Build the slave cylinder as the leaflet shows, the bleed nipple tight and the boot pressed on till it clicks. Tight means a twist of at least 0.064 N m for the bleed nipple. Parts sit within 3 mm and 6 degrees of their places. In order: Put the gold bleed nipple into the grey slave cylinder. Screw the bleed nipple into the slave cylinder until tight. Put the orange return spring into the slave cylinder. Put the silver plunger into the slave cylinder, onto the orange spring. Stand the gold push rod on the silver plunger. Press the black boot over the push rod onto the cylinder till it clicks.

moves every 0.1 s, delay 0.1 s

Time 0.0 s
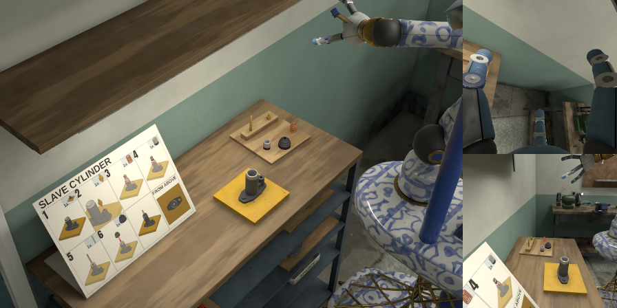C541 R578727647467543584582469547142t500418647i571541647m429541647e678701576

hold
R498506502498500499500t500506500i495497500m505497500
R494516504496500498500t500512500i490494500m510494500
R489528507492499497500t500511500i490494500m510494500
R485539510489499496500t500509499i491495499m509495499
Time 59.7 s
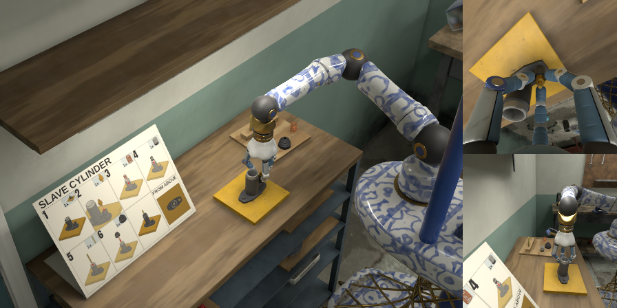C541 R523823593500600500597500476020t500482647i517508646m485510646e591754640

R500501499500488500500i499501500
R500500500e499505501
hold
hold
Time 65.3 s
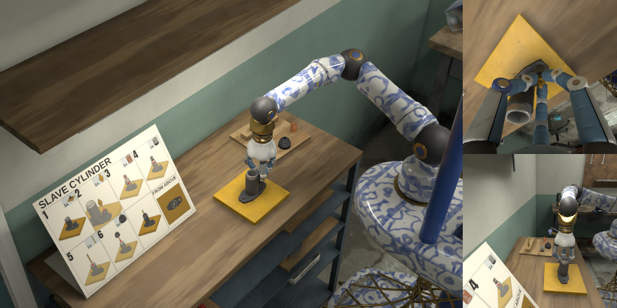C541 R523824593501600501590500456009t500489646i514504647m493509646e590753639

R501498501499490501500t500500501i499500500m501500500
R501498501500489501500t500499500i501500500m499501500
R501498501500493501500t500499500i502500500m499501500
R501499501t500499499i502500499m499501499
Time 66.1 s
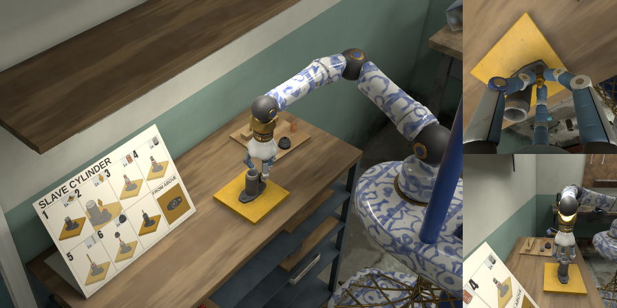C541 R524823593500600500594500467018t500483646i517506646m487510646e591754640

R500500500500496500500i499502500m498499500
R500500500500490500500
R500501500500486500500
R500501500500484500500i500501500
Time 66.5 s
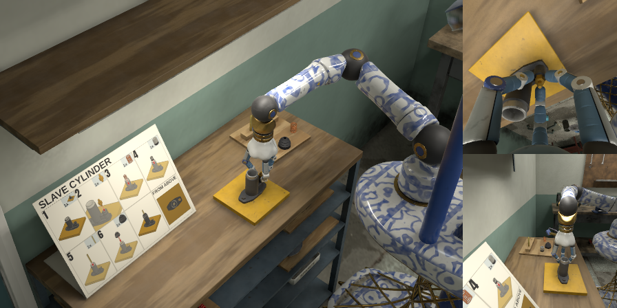C541 R524823593500600500597500476021t500481646i516509646m485509646e590754640

R500500500500488500500
R500500500500494500500
hold
hold
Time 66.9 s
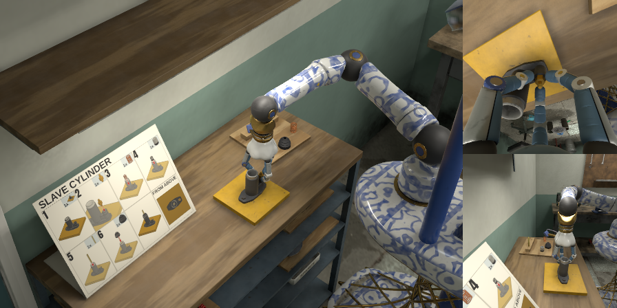C541 R524824593500600500599500489021t500481646i516509646m485509646e590755640

Rt500504500i496498500m503498500
hold
Rt500505500i496498500m503498500
Rt500504500i496497500m504498500
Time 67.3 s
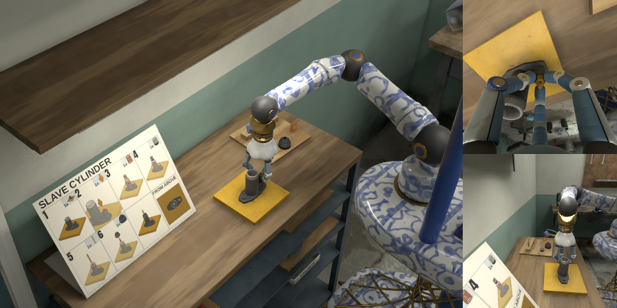C541 R524824593500600500599500489015t500485646i513508647m487508646e590755640

Rt500504500i496497500m503498500
Rt500499500i500500499m501499500
Rt500513493i483490489m516491490
Rt500526483i469482474m530483475
Rt500529480i465480468m534480469
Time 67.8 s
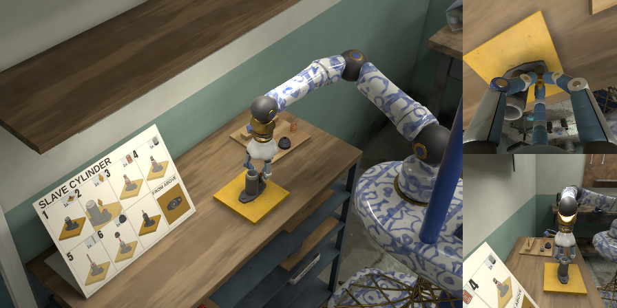C541 R524824593500600500599500489008t500488646i511507646m490506646e590755640

Rt500523485i470482475m528484476
R500499499500505500500t500524484i468481473m530483474e500502501
R500499499500515500500t500527481i465480468m533481469e501501501
R500499500500522501500t500523485i470483475m528483476
R500499500500524501500t500526483i466482471m531481472
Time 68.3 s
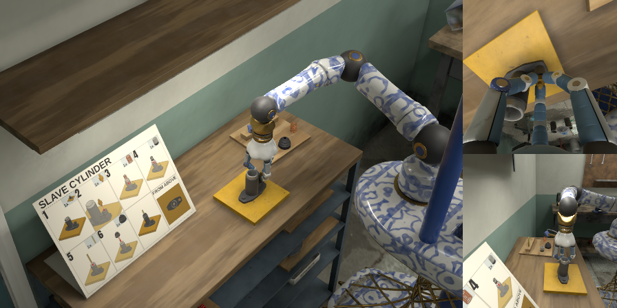C541 R524824593501600500598499481008t500488645i512506646m490507646e590755640

R500499500500519500500t500529480i462481465m533478467
R500499500499510500500t500532476i458481460m535475462
hold
Ri457483460m533474462
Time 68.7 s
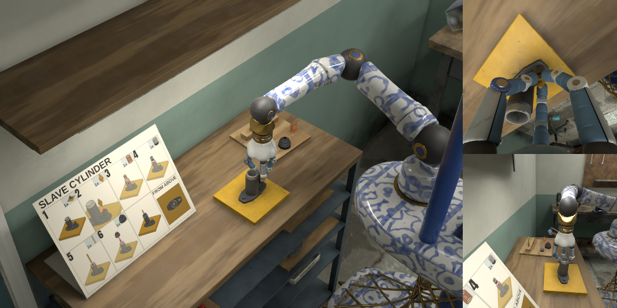C541 R523824593501600500590499457009t500488646i514503646m492509646e590753639

R501499501500501501500
hold
hold
R501498501500493501500t500517490i475489484m520485484
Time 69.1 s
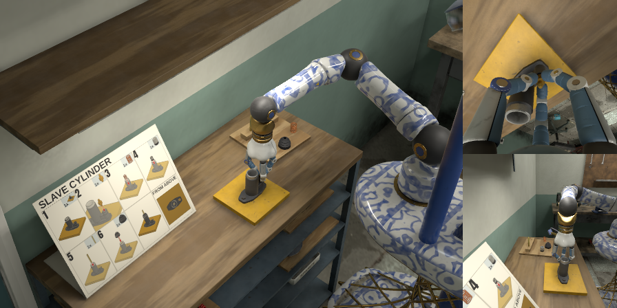C541 R523824593501600500590499456009t500488645i514503646m492509646e590753639

R501498501500488501500t500501500i499500500m500499500
R501498501500490501500t500499500i501500500m499501500
Rt500499500i502500500m499502500
Rt500499499i502500499m499502499
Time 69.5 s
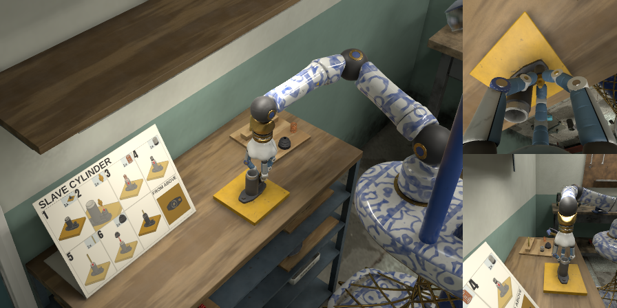C541 R524824593501600500594499467012t500486646i515504647m490509646e590753640

R500499500t500498499i503501499m498501499
Rt500498499i503501500m498501500
hold
R500500500500499500500t500499501i500502501m497500501
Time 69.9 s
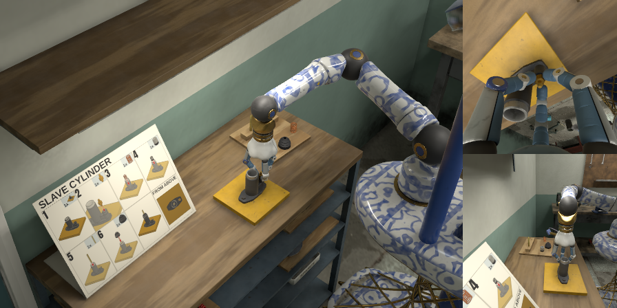C541 R524823593500600500594500467017t500484645i517505646m489511646e590753640

R500500500500493500500t500499501i499503501m496499501
R500500500500487501500t500499501i499503500e500506502
R500500500500485501500t500499500
R501500500500486500500t500499500i499501500
